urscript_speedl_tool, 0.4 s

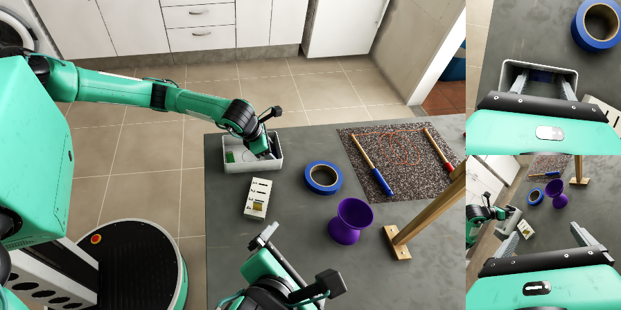R 96 487 165, 42 62 66, 64 31 -70, 110. L 109 686 559, 53 85 5, 8 1 -100, 59. Camera 1507, -2 78 63, 100 3 0

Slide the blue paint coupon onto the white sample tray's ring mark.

speedl(in_tool([0.000, 0.000, 0.000, 0.00, 0.00, 0.00]), a=5) # right
rq_move(0) # right
speedl(in_tool([-0.007, -0.002, -0.005, 0.06, -0.01, -0.09]), a=5) # left
rq_move(124) # left
